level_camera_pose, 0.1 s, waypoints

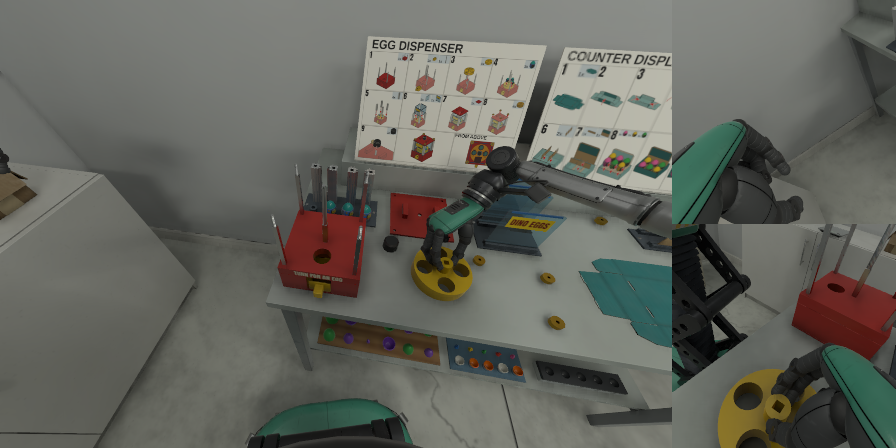R 243 441 285, 6 90 -43, -99 1 -14, 19, tips 15 29 124, 24 64 125, 6 63 125, -10 40 60, -21 40 54. L -481 206 269, 0 100 0, -15 0 -99, 13, tips 15 -27 124, 15 -67 126, 6 -43 74, -10 -40 66, -21 -39 60. Base. Head -6 41. Camera 1295, 1 75 66, 100 -1 0
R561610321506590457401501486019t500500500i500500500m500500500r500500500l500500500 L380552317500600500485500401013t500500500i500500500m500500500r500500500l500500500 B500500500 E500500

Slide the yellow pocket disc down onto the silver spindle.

R561597321505590458401500487005t503523491i498487496m500489495r500501497l500501498 L380552317501600500485500401014 E501500
